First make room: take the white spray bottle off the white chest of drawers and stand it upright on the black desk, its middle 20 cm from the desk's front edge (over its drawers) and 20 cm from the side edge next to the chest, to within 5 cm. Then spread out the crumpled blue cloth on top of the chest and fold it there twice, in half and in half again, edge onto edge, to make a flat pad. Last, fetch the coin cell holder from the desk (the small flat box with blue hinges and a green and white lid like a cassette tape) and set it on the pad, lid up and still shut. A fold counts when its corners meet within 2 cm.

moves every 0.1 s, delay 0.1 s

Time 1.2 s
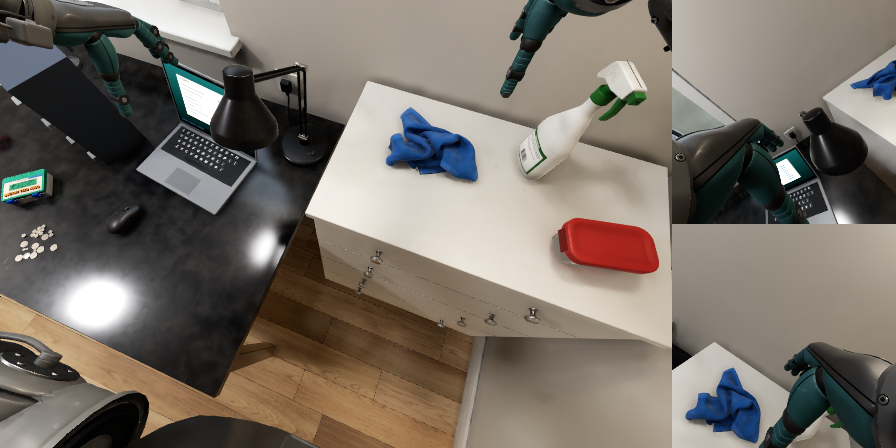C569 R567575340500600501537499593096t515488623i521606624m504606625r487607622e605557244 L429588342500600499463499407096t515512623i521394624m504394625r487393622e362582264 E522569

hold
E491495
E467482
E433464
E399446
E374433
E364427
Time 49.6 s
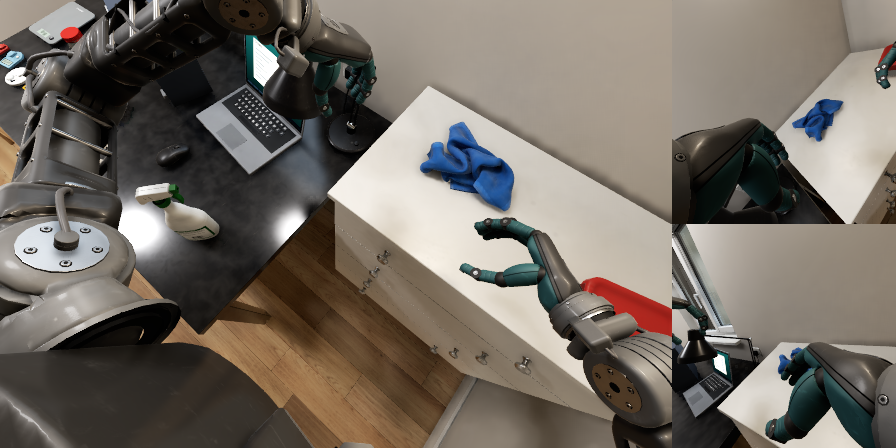C569 R561613282437569536544494589060t515510624i521584625m504584625r488585622e596607155 L508594337499600499416499446045t515483624i521423625m504423625r488423622e405586333 E547569

R520509523497489484500 L543525518499486501500
R519510523497490484500 L543525519499486500500
R519510523497490484500 L542525519500486500500
R519509523497489484500 L542525519500486500500
R519510523498489484500 L542525519500486500500
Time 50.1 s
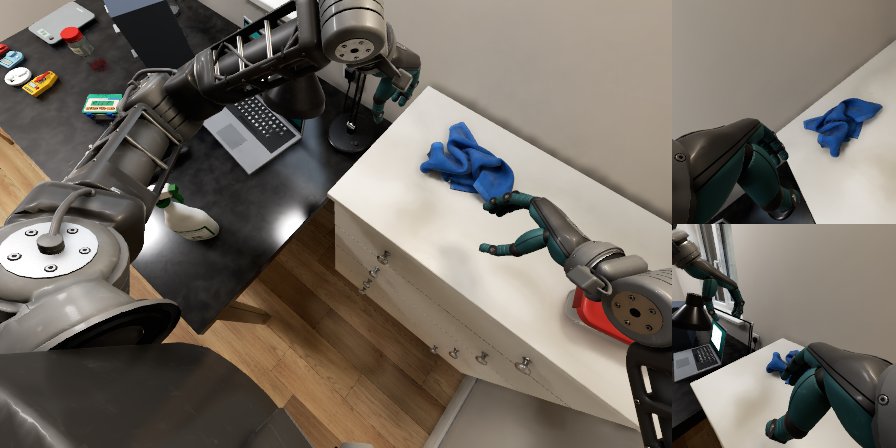C569 R572618293454587521524490596060t515510624i521584625m504584625r488585622e598605171 L530607346498600498432497427045t515483624i521423625m504423625r488423622e431598336 E547569

R519510523498489484500 L543525519500486500500
R519512522497490484500 L543526519500487500500
R520513523497491485500 L543526520500489500500
R520516523498491486500t500501500i500499500r500497500 L543527522500491500500
R520517524499492488500t501508500i500495500m500498500 L543527523500493500500
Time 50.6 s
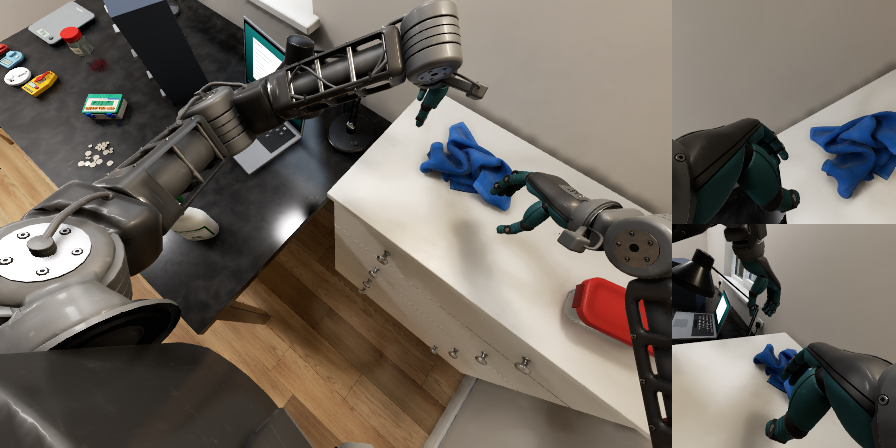C569 R584625306479597509502491600059t515510624i521584625m504584625r488584622e597601190 L555621357498600496451496413045t515483624i521423625m504423625r488423622e457602333 E547569

R521519524499493489500t500505500m500495500r500496500 L543528524500495499500e539497489
R522521524498494490500 L544528525e539493488
R521522524498494491500t500507499i500496500m500498500r500496500 L544529525
R521522523499495492500t501520496i500489498m500495499 L542529524
R519524520499496493500t500502500i500498500m500498500r500497500 L538530522
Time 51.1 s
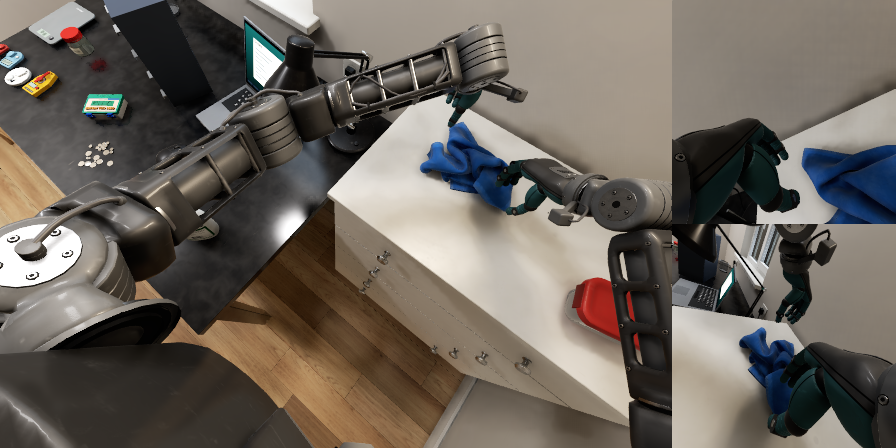C569 R594635317493600504490495599044t515519624i521577625m504580625r488579622e594599201 L575634368498600496455496411045t515483624i521423625m504423625r488423622e474600327 E547569

R513528514500497495500t500494501m500498500 L527532516
R507531508500498497500m500499501 L515534509
R502528502i500501500 L505530504
R500520501500500499500e497504501 L501523502
R500514501 L500515502
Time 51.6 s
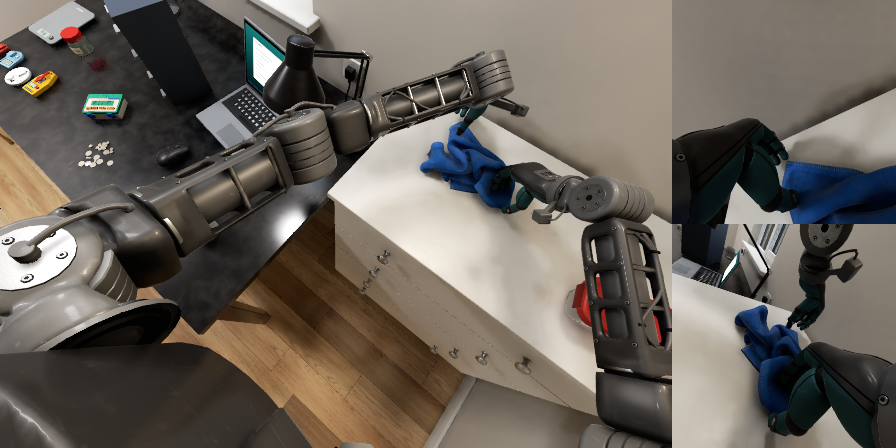C569 R599648322499600503485497599044t515518624i521576625m504576625r488577622e589601209 L585648373499600496455496411045t515483624i521423625m504423625r488423622e490597318 E547569

R501511500 L500512500500499500500
R500510498 L499507499
Ri500501501m500502501 L500503499500500500500
Ri500502501m499503501r499501500
Lt501500500
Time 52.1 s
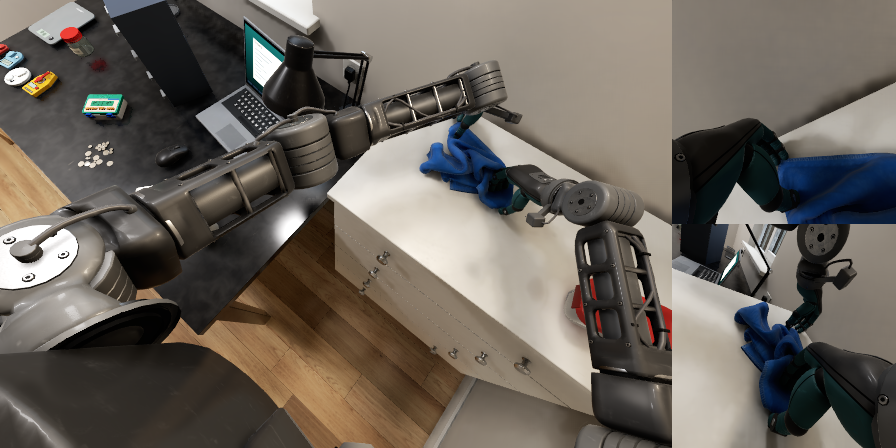C569 R600650323500600505485495599042t515517624i521575625m504575624r487576622e588602209 L585652373499600497455496411045t515483624i521423625m504423625r488423622e490598317 E547569

Rm499504501r499502499
Ri500503501m500504502 L499503500
L499504499
Rr500501500 L499504499
Ri500503500r501500501
Rm499504501
Ri500504500m499504501 Lt501499501m500500501
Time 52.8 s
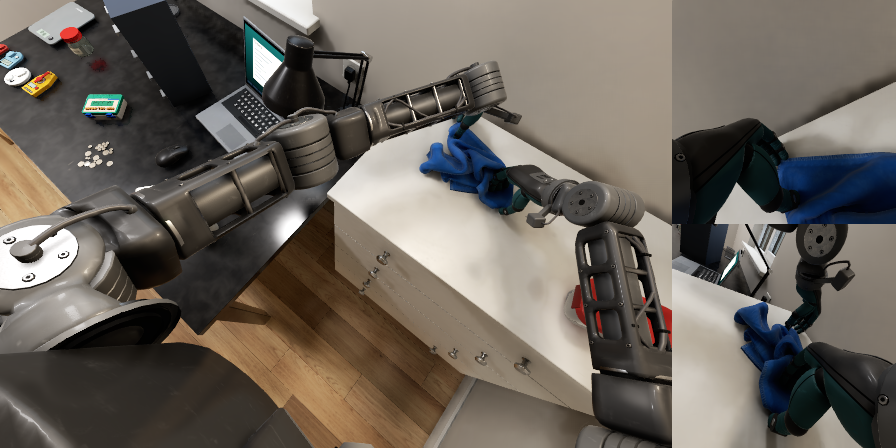C569 R600650323500600505485495599043t515517624i521576625m504576625r488577622e588602209 L585652374499600497455496411045t515483625i521423625m504424625r488423622e490598317 E547569

Rm499504502
R499507497 L499504499
R499505497t500503500i500499501m500500502r500497500 Lt501495500i500503500m500504500r500504500
R499504497t500505500i500496500m500496500r500495500 Lt500494499i500504500m500505500r500505500
Ri500495500m500495500r500495500 Li500504500
Rt500502500i500498500m500498500r500494500 Lt500497499i500501500m500501500r500505500
Rt500507499i500495499m500498499r500495500 Lt501492499i500503500m500501500
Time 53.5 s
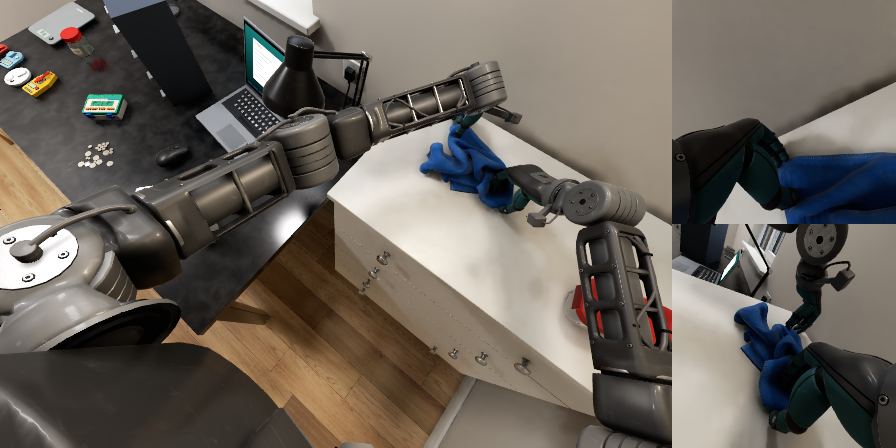C569 R600650323500600505485495599037t515521624i521574625m504573625r488573622e588602209 L585652374499600496455496411037t515480624i521427625m504428625r488428622e491598317 E547569

Rt501512497i500492498m500496499r500496500 Lt501487498i500506499m500503499r500503500
Rt501513497i500491498 Lt501486498i500507499m500504499r500502500
Ri500493499m500496500r500498500 Lt501489498i500506499m500504499r500503500
Rt500505499i500495500m500497500r500497500 Lt501492498i500505499m500504499r500504500
Ri500496500m500497500r500497500 Li500504499m500504500r500504500
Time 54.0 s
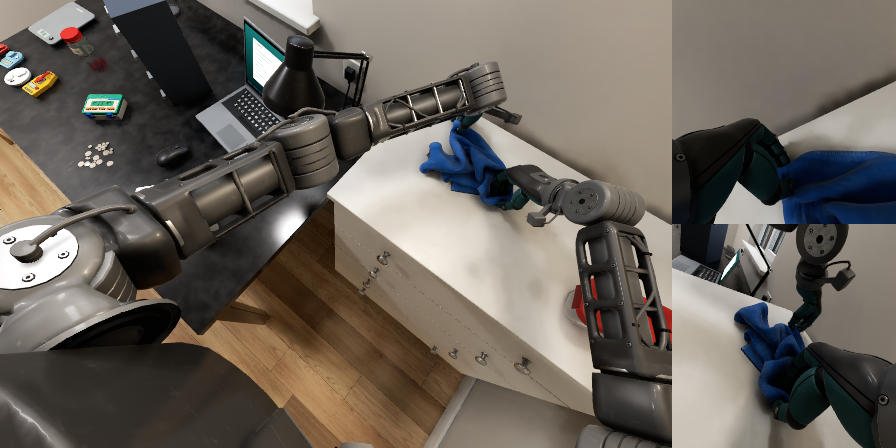C569 R600650323500600505485495599018t516535621i521566624m504569624r488568622e588602209 L585653373499600497455496411018t516466622i521434624m504433624r488433622e490598317 E547569

Rt500503500i500496500m500497500r500497500 Lt500496499i500503499r500503500
Rt500503500i500496499m500497500r500497500 Li500503500m500502500r500503500
Rt500503500m500497501r500497500 Lt500497500m500502500
R500496498t500503500i500496500m500497501r500497500 L499494499i500502500r500502500
R500487498i500496500 L499483499t500497500i500503500m500502500r500502500
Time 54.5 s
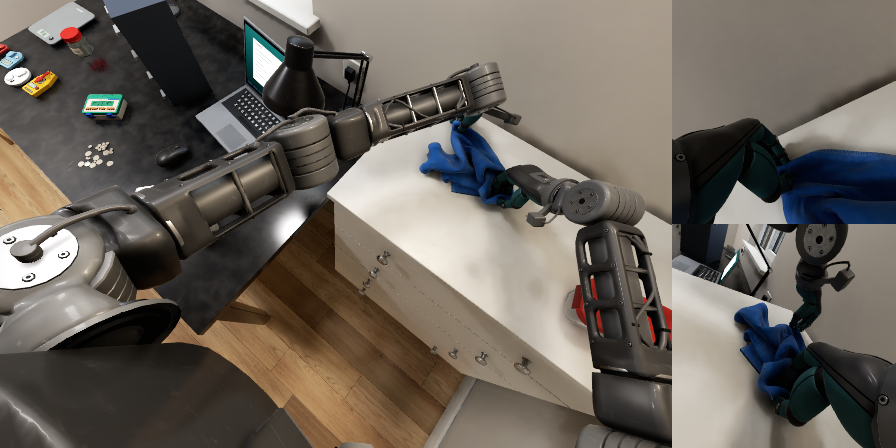C569 R600650323500600504485496599008t516539621i521561623m504564624r488562622e588602209 L585653373499600497455496411007t516460621i521439624m504438624r488438622e490598317 E547569

R500479498t500503500m500497500r500497500 L499474500t500497500m500502500r500502500
R500475500t500504499i500496499m500496499r500497500 L500471501t500496499i500503499m500503500r500502500
R500481501t500505499i500496499r500497500 L500480501i500504499m500503500r500503500
Ri500495499m500497500r500497500 L500491500t500496499m500503500
hold
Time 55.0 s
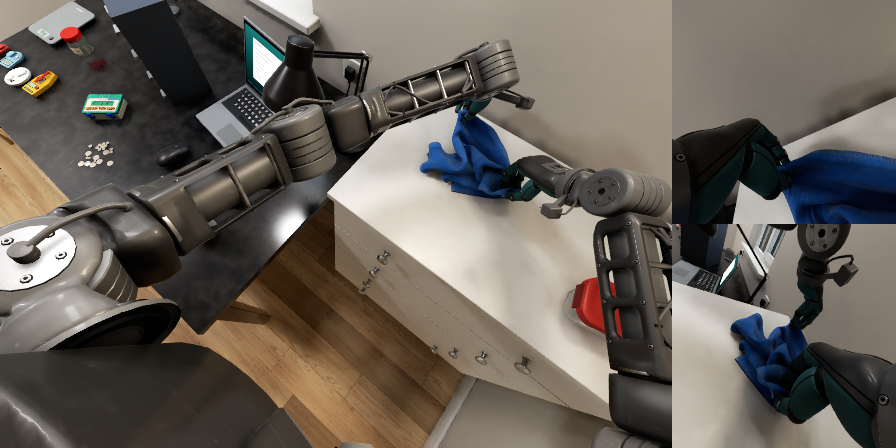C569 R600641322500600503486497599003t516541622i521559624m504559624r488558622e590598209 L585642374499600497455496411004t516459621i521441624m504440624r488442622e489596319 E547569

Rt500505498i500494499m500498500r500498500 Lt500495498i500504499m500503499r500501500
Rt500506498m500498499r500498500 Lt500494498i500505499m500503499r500501500
Rt500507498i499494498m500498499
Ri499494498r500498500 Lm500503499r500501500
Rm500498500 Lt500493498r500501500
R501498500i500493498 L500498500i499505498m500503499
R510484501503502500500m500497500 L501484499502505498500r500501500
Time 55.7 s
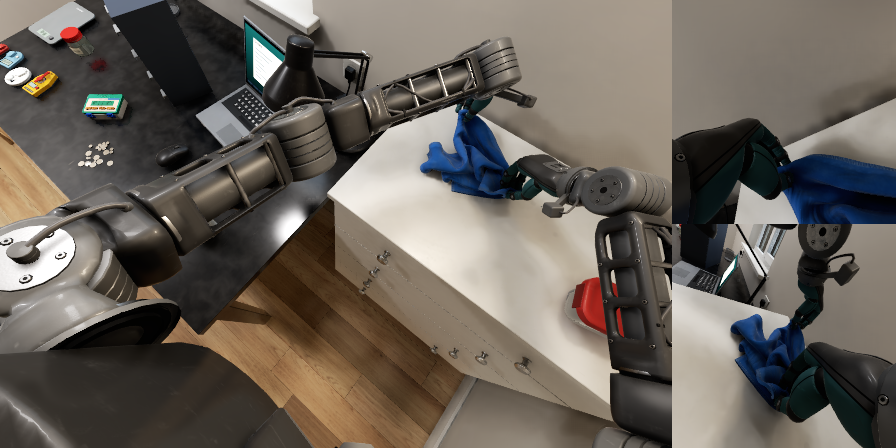C569 R600641322499600503486497599002t516541622i521558625m504558624r488555622e590598209 L585642373499600497455496411003t516459622i521441625m504441625r488444622e489596319 E547569

R520467503505505500500t500508497 L502467497504511495500e482499515
R527456504507506500500i500493498r500499500 L503456497506514494500e478496517
R528455504507506500500 L503454497506515494500
R528456503507507500500i499492498r500498499 L503455496505515494500m500503499
R528456503507507500500 L503455496505515493500
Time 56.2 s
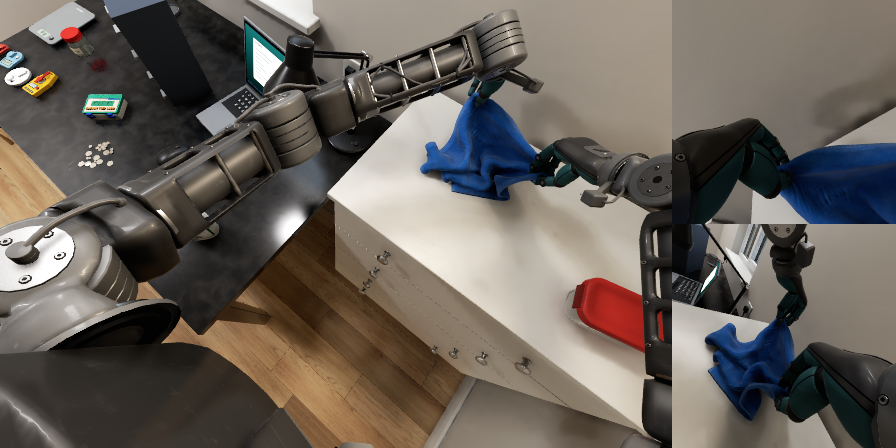C569 R609625324500599512493488599002t516540622i521558625m504557625r488554622e593593208 L586626372506600504440506420003t516459622i521441624m504442625r488445622e482594325 E547569

R528455504507506499500t501509497m500497498e505479500 L503454496506515493500i500506498
R528456504507506499500i500492497m500497499 L502454497506515493500
R528456504507506499500 L503455497506515494500
R527456504507507500500r500499500 L502456497505515494500m500503499
R527455504507507500500 L503455496505515494500
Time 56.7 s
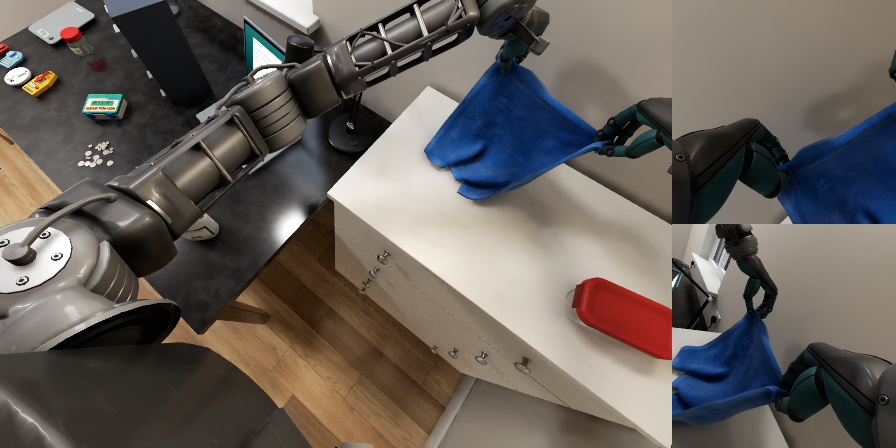C569 R625600326503597525505475597001t516540623i521557625m504556625r488553621e594581210 L588601371521597511422523442003t517459622i521441625m504442625r488445622e476589330 E547569

R527455503507506500500 L503454497506515493500
R527456503507506500500 L503455497506514493500t499493498e498484505
R526458503507506499500 L502457497505514494500
R518472503505505499500t501509497 L501471499503509496500i500507498r500501500
R508489501 L500488500501504498500i500508498m500504499
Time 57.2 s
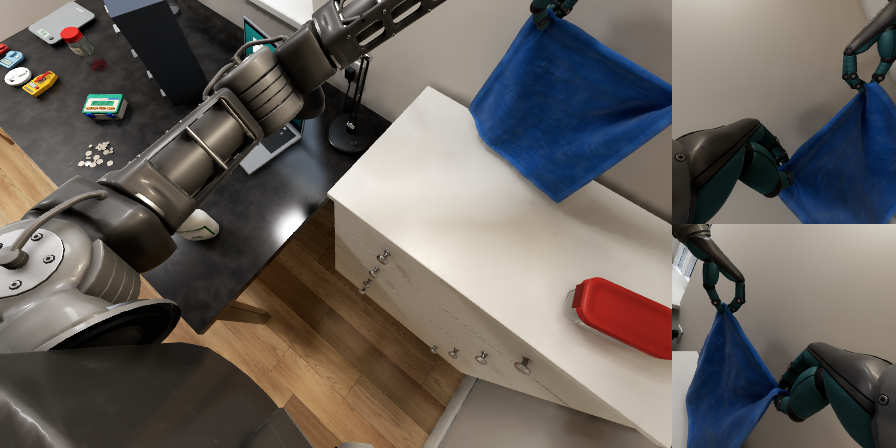C569 R637580328505593536514464592001t516541622i521557625m504557625r488552621e593572214 L590580369533593513414536464002t518458622i521440625m504442625r488445622e476583332 E547569

hold
Rt501509497 Lt498493497r500501500
Lt498492497i499509497
Rm501496498
R499503498 L499504500
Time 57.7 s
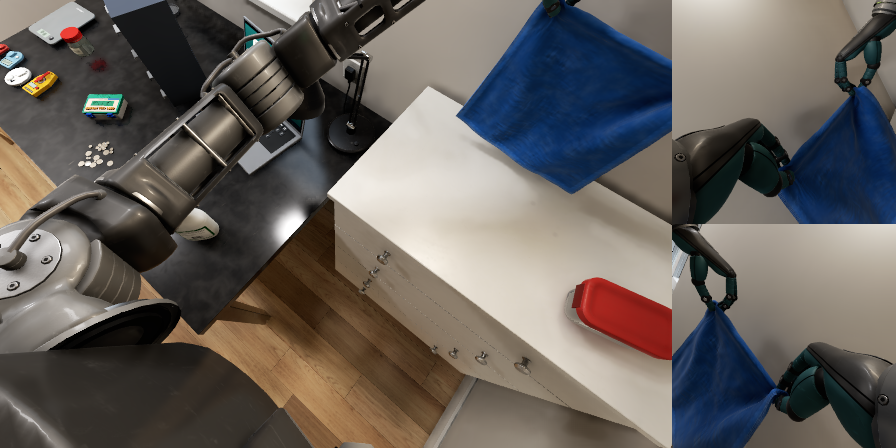C569 R639577329507593537516462591001t516541623i521558625m504557626r488552621e592570215 L591577369536593512413538468002t518458622i521440625m504443625r488446622e476582332 E547569

R494514491 L492515492500500501500
R486529481499499500500 L484529483
R480540473497498500500e519531458 L478540476499501503500
R477542471496498501500e516527460 L477542474499501504500
R477540472494497501500 L477541473498502506500
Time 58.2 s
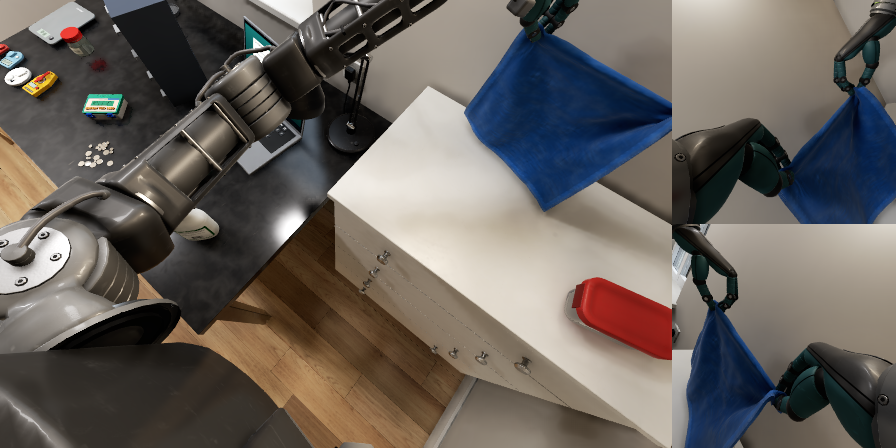C569 R634586323507593536515463592001t516541623i521558625m505558626r488552621e598579204 L585586363535593512412537469002t518458622i521440625m503443625r488447622e469590334 E547569

R476542471493496501500 L476543472498503507500
R475542470492496501500 L476543472498504508500
R475543470491496501500 L476543472497504509500
R475542470491495501500 L476543471497504509500m501503498
R475542470491495501500 L475543471497505509500r500501500e477512499
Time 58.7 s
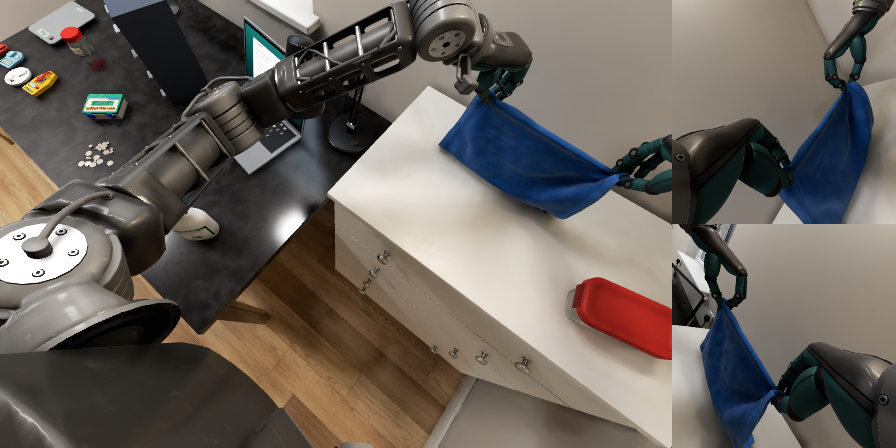C569 R621608307504597524509476597002t516541623i521558625m505557625r488552621e601592185 L572608347523597507407524474002t518459623i521440625m504444625r488447622e454603334 E547569

R475543469490495501500 L475543471497505509500e478510499
R475542470490495501500 L476543472497504510500m500503499
R475541471491495501500 L477542472498504509500
R476539471492496501500 L477540472498504508500
R477537472493496501500 L477537474498503507500
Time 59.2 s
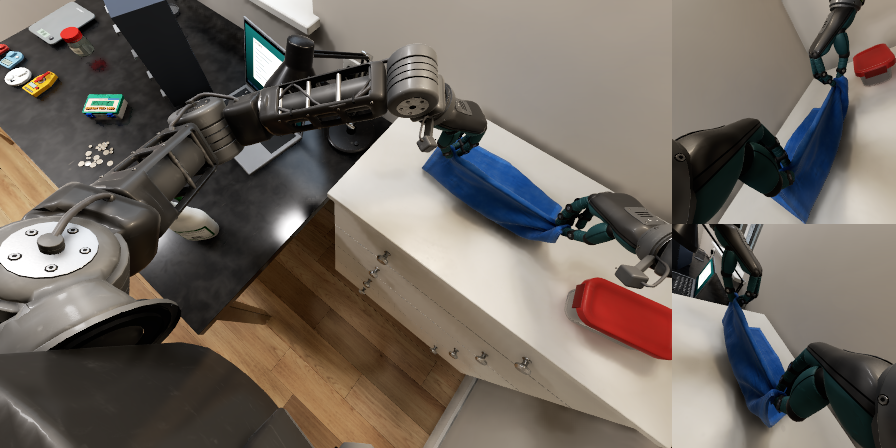C569 R609626293501599511502489599002t516541623i521558625m505557625r488552621e601597176 L561626333511599503403511481002t518459623i521440625m504444625r488448622e446607333 E547569

R478534473494497500500e498506479 L478535475498502506500
R479532475495498500500e498505480 L480533477499502505500
R481530476496498500500e498504481 L481531478499501504500
R482528477497498501500 L482528479499501503500
R483524479 L483524481
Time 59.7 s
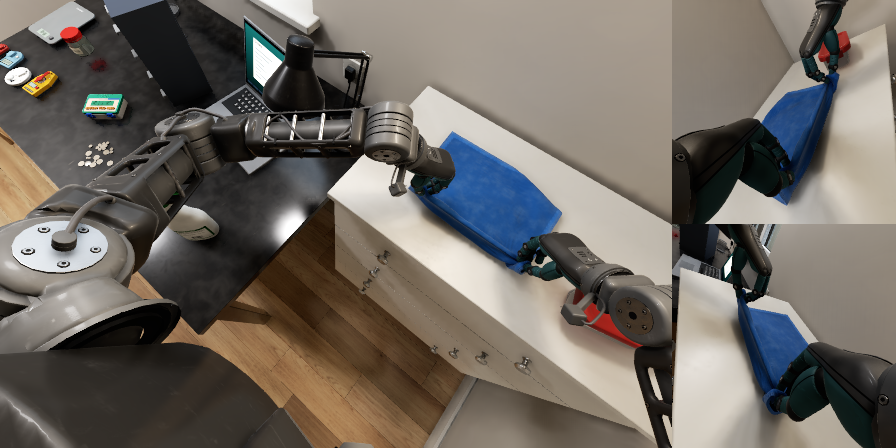C569 R598644280501600502497498600002t516540623i521557625m505557625r488552621e600601164 L550644319502600500401502485002t518459623i521440625m504444625r488448622e436613330 E547569

R488516485498500500500 L488517488500500502500
hold
R499504497
hold
hold
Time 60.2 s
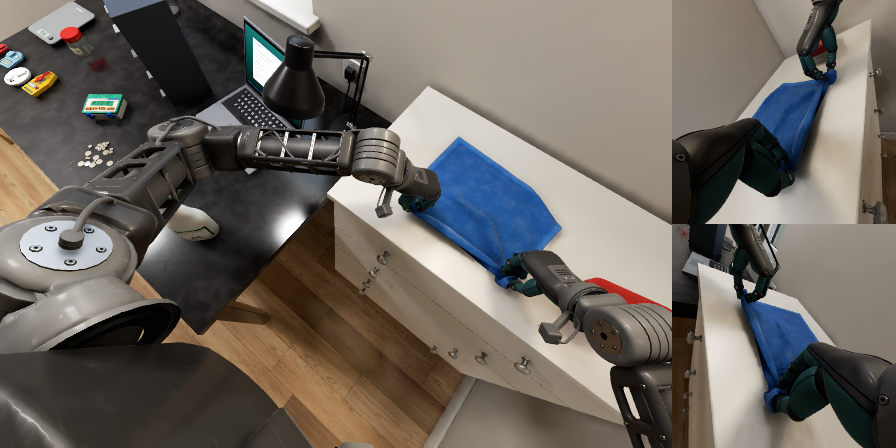C569 R594648276500600501497499600002t516540623i521557625m505557625r488552621e599601161 L546649315500600500401500486002t518459623i521440625m504444625r488448622e434614329 E547569

Rt500504498i500497498m500500499r500505501 Lt498498499i500504499m500498500r499495500
Rt499490501i500508500m499509500r500510500 Lt497511501i500494500m500489500r499488501
Rt499480501i500515500m499515500r500520500 Lt497520501i500487500m500485500r500485500
Rt499479502i500516501m500515500r500514500 Lt498520501i500486500m500485500r501484500
Rt500487501i500515501m500509500r500511500 Lt499512501
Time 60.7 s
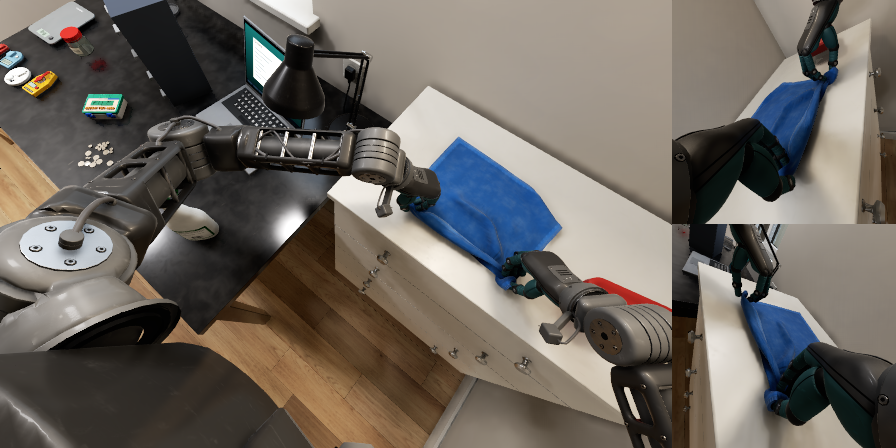C569 R595649275500600500497500600026t515527624i521567625m504569625r488567622e599601161 L546649315500600500401500486027t516473624i521431625m504432625r487434622e434614329 E547569

Rt500496500i500510500r500505500 Li500497500r500494500
Ri499507500
hold
L500500499
Ri500502501m500499500
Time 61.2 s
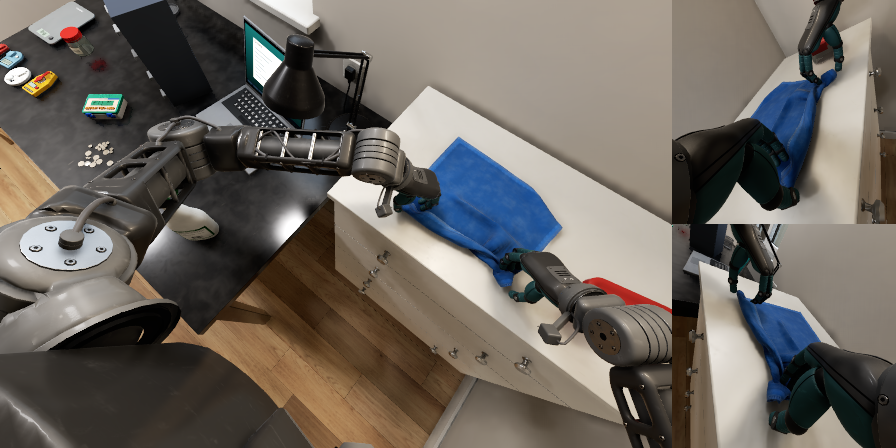C569 R594649275500600500496500600041t515520624i520577625m504575625r488575622e599601161 L546649315500600500401500486041t515481625i521426625m504425625r488426622e434614329 E547569

Ri501501501
hold
R499500500i501500500 L500499501
R502489501500501501500i501499500 L500488503500499500500
R505476503500502500500 L501475506500497500500
R512471507500506500500i500499500 L504470513500494500500
R518474510500509500500t500499500i500499500m500501500r500501500 L506474519500491500500r500499500
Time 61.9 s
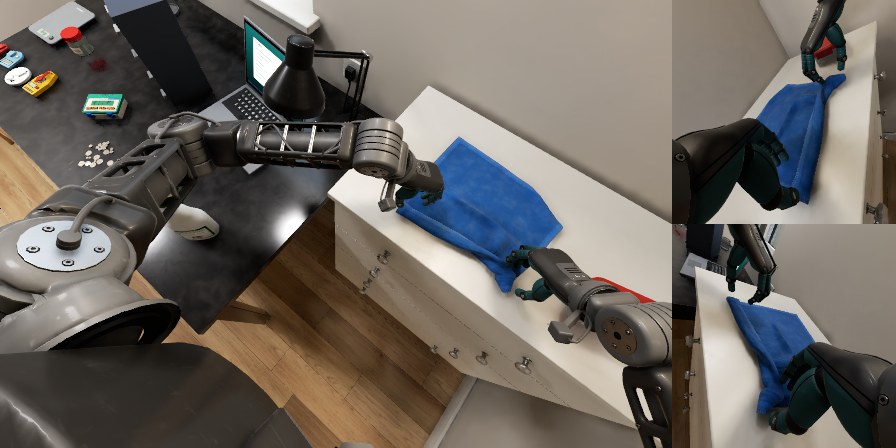C569 R597642276500600500500500600040t515520624i522576626m504574625r488575622e600599162 L547642318500600500402500481041t515481625i521426625m504425625r488426622e435612330 E547569

R525482513500513500500 L508482527500487500500
R531487515500516500500 L509488532500484500500t500501500i500499500
R534492517500518500500 L511491537500482500500
R536492518500519500500 L511492539500481500500m500499500r500499500
R536494519500519499500 L511493539500481499500e516493503
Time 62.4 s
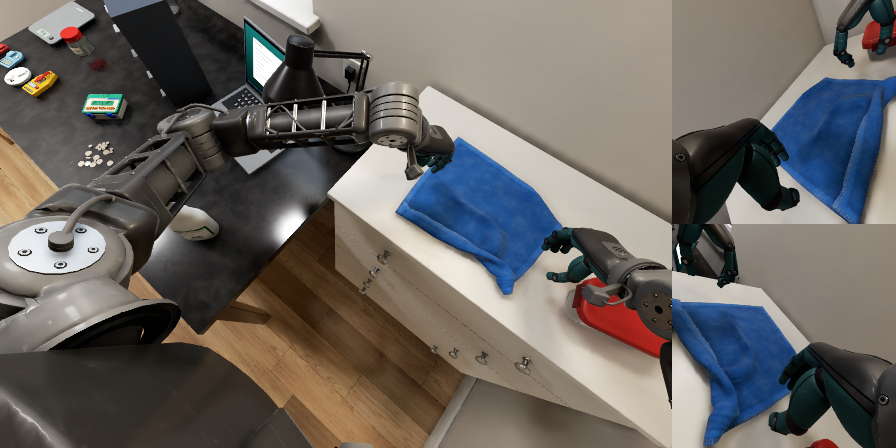C569 R612635284499600500528500596041t515519624i522576626m504575625r488575622e601598171 L552635334500600499411500455042t515481625i521425625m504425625r488425622e442610331 E547569

R537493519500519499500t500499500m500501500r500501500 L511494539500481500500
R536494519500519499500 L511493539500481500500
R537493518500519499500 L512493539500481500500t500501500i500499500
R536494518500519499500e498492529 L511493539501481500500
R536493519500519499500t500499500i499501500e497489531 L511494539501481500500m500499500r500499500
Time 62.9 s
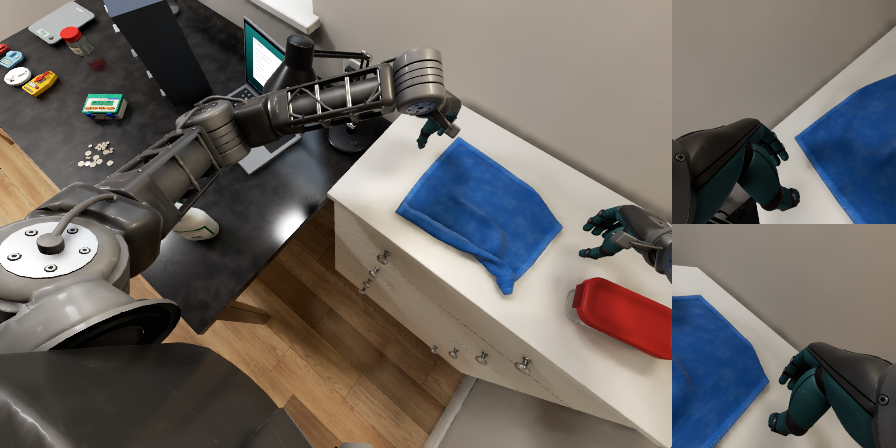C569 R631632293500600500558500581043t515518624i522576626m504576625r487576622e600596184 L557632354500600499431499428043t515482625i521424625m504424625r488424622e452607332 E547569

R536493519500519499500e495489534 L511493539501481500500
R535494517500518500500e493490535 L511494537500482500500
R523497511500512500500e495492524 L507496525500488500500
R509499505500505499500
R500501500500501499500 L500500500501499500500
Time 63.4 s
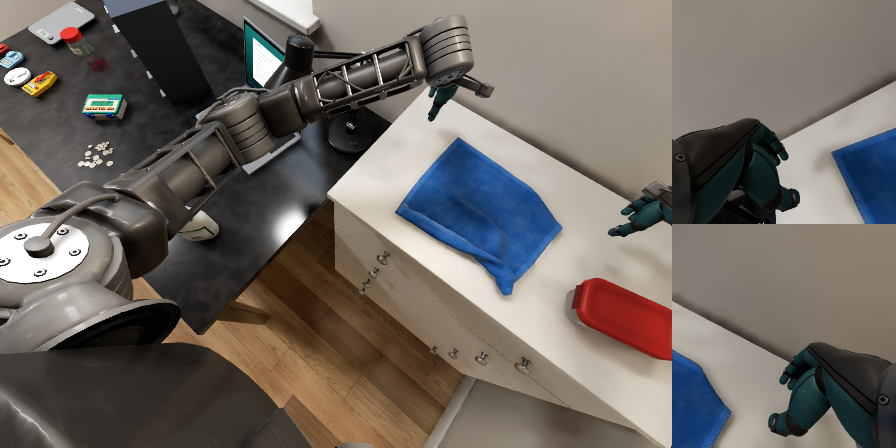C569 R644629300499600500576501565044t515517624i521576626m504576625r487576622e598591197 L561629369500600499450499413044t515482625i521424625m504423625r487423622e462603331 E547569

hold
hold
L500500500
hold
R493504500500503500500
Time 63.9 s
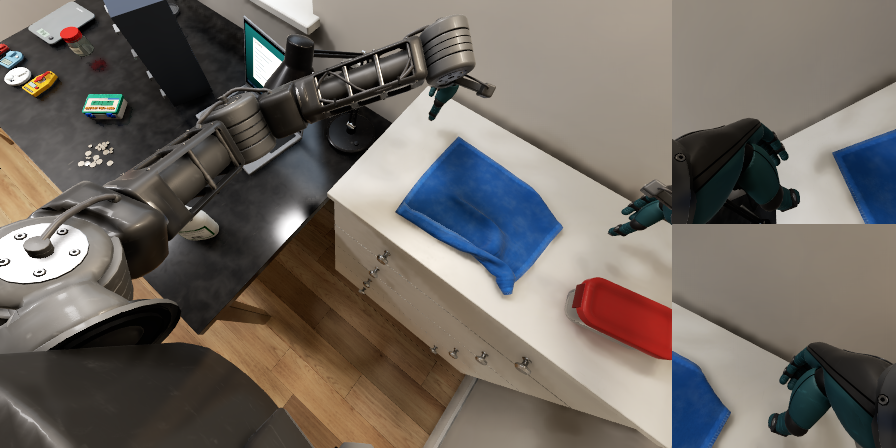C569 R644629300500600500576500565044t515517624i521576626m504576625r487576622e598591197 L561629369500600500451500413044t515482625i521424625m504423625r487423622e462603331 E547569

R478511501499511501500
R463518502499517501500
R457521503499519501500
R459522502499519501500
R462521502499518501500
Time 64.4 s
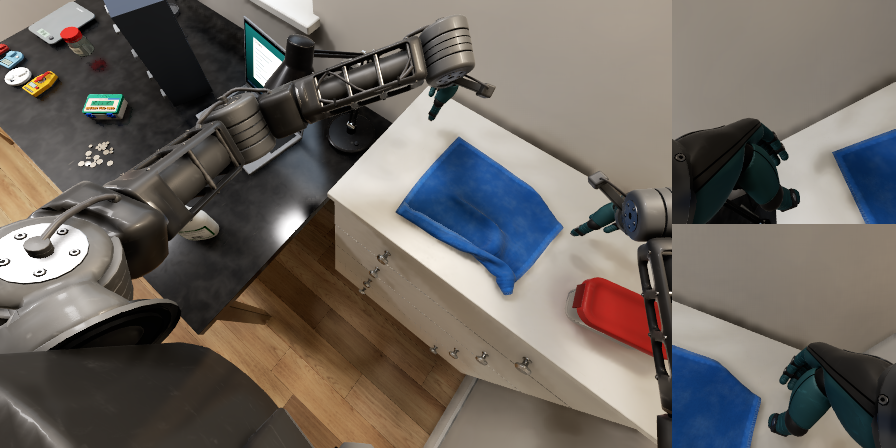C569 R630636301498600499589502545044t515517624i521576626m504576625r487576622e596595199 L561629369500600500450500413044t515482625i521424625m504423625r487423622e462603331 E547569

R466520502499516501500
R471520501499513501500
R477518501500510501500
R483518500500506500500
R488518500500503500500
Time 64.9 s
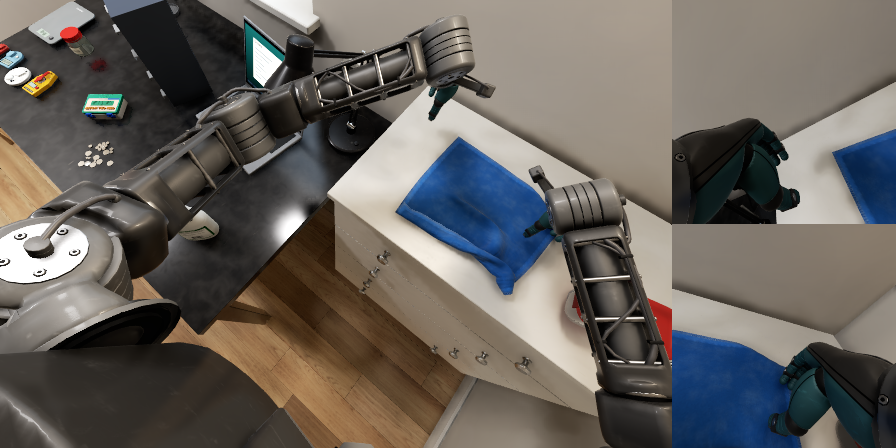C569 R614647301497600500597503522044t515517624i521576626m504576625r487576622e591603204 L561629369500600500450500413044t515482625i521424625m504423625r487423622e462603331 E547569

R492518499e497505501
R490514499
R483511496i501500500
R474510494
R470510492i501498500
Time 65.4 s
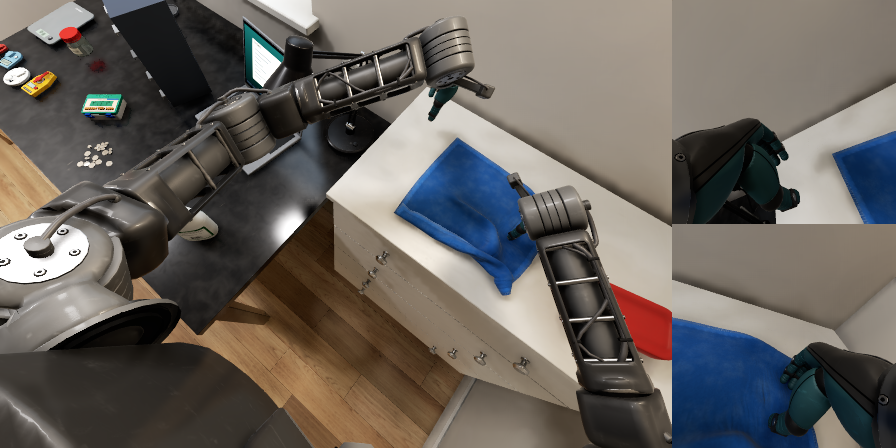C569 R608651301499600501598501521045t515518624i521579625m504577625r487576622e589606203 L562629369500600500450500413044t515482625i521424625m504423625r487423622e462603331 E547569

R470510492
R470510492i500497500
R469510492t501499501i500496500
R469509492m500500501
R476503494i500496500e499502501
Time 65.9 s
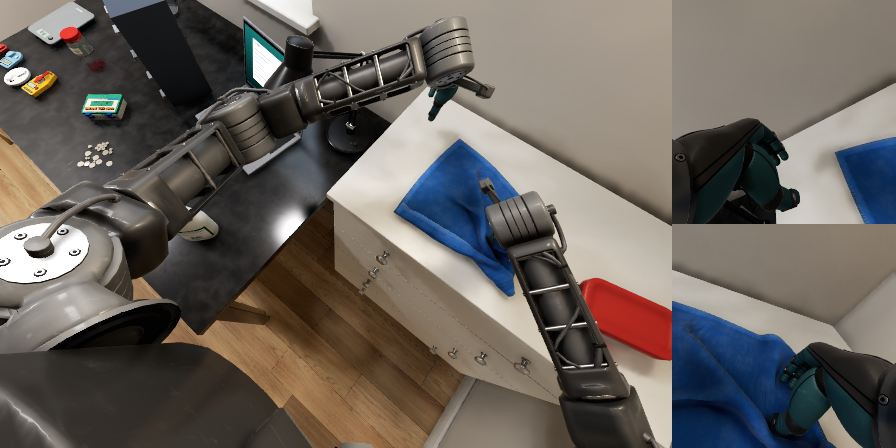C569 R595651298499600501598501521044t515518625i521578625m504577625r487576622e588609202 L562629369500600500450500413044t515482625i521424625m504423625r487423622e462603331 E547569

R491491497i500496500e503494502
R507480500m501500501
R520473503i500499500
R527475505i500502500
R533481506t499500499m499500499
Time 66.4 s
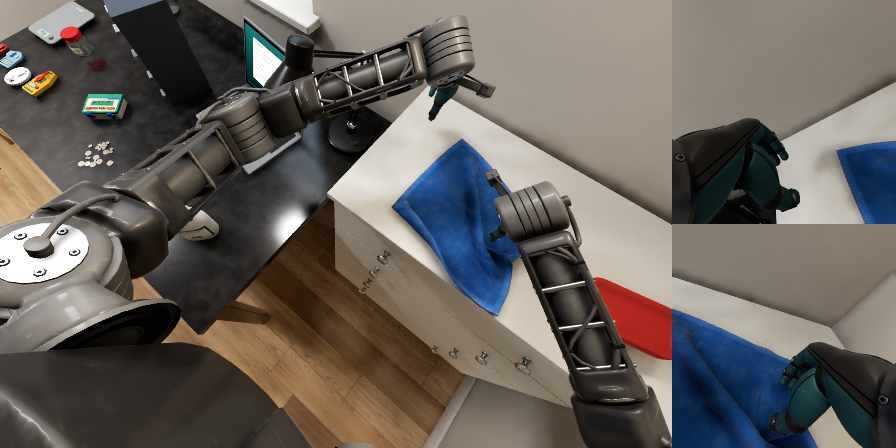C569 R598642299497600500598503521043t516517625i521574625m505577626r487576622e591604203 L561629369500600500450500413044t515482625i521424625m504423625r487423622e462603331 E547569

R538485506
R542488507
R544489507
R544491507
R536492506e502486507
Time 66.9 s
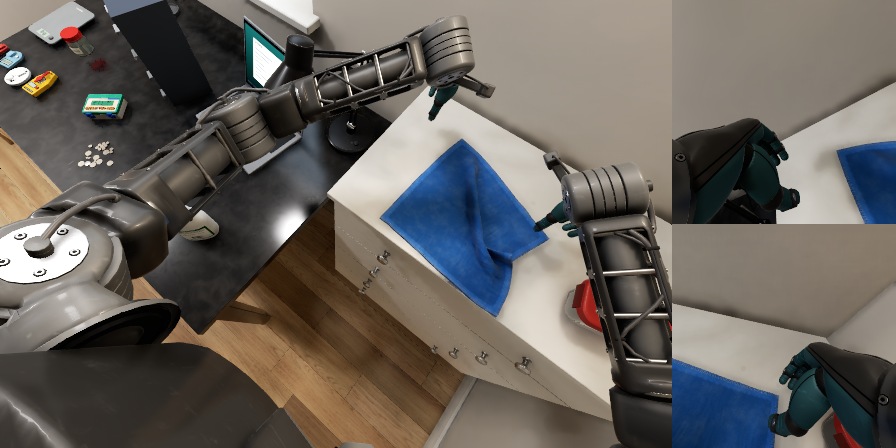C569 R620636302496600499598504522044t515517624i521576625m504577625r487576622e592598206 L561629369500600500450500413044t515482625i521424625m504423625r487423622e462603331 E547569

R519495503
R505498501
hold
hold
R493510498500502500500 L518513493500494500500
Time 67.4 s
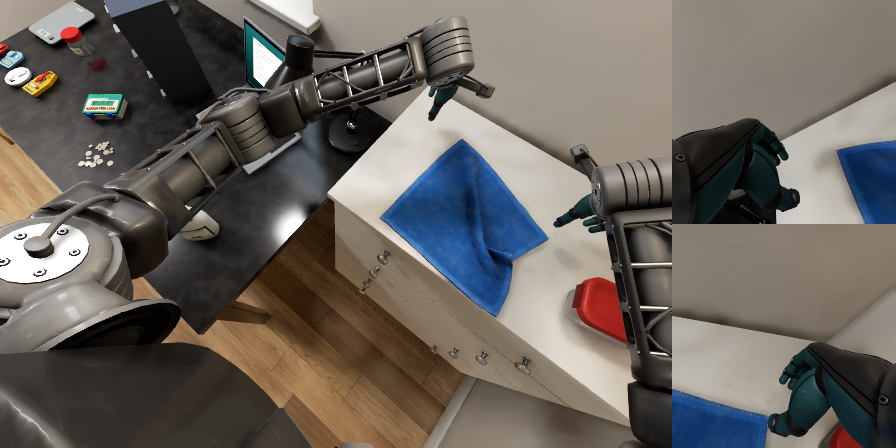C569 R624634303497600500598503522044t515517624i521576625m504577625r487576622e593595207 L561629369500600500450500413044t515482625i521424625m504423625r487423622e462603331 E547569

R486519497500503499500 L535527485499489500500
R483524495 L543534479499487500500
R484522496500502499500 L539532483499487500500
R486521497500502499500 L532528487500489500500
R488519498500502499500 L526525489500492500500
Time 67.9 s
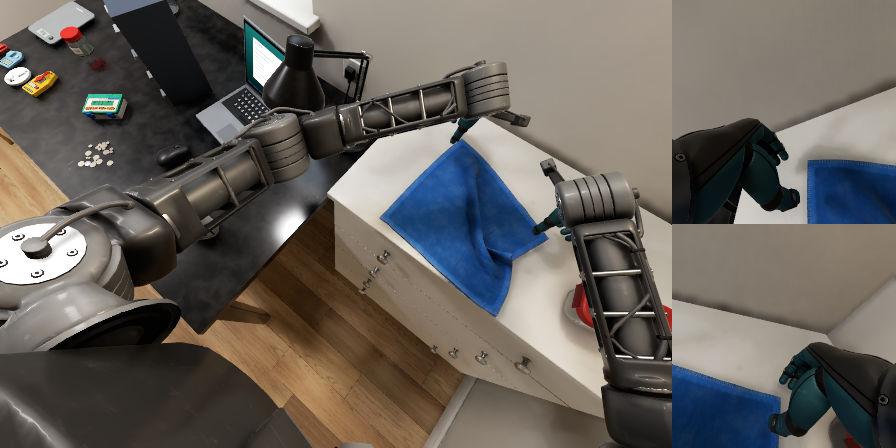C569 R618644301498600500598502518044t515517624i521576625m504577625r487576622e591600205 L578643362500600498468498405044t515482625i521424625m504423625r487423622e478605323 E547569

R493518498 L517521492500495500500
R495516499 L511518495500496500500
R498514500 L505515498
R500512501 L502512499
R507510505500498501500 L501508501500499500500
